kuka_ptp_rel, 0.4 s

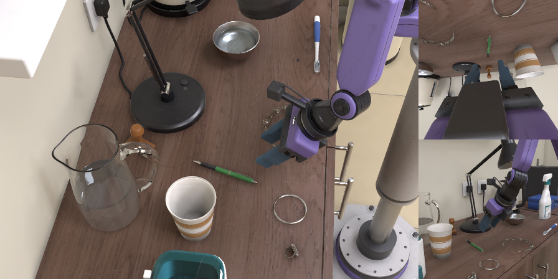R joints 1 -73 31 130 -72 37 -38, 344 252 115, 58 -9 -81, 8 100 -6, 44. Camera 317 865 980, 13 -58 -80, -99 -15 -5

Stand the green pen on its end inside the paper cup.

PTP_REL {A1 -0.35, A2 -3.23, A3 16.11, A4 -8.13, A5 -5.71, A6 11.35, A7 19.80}
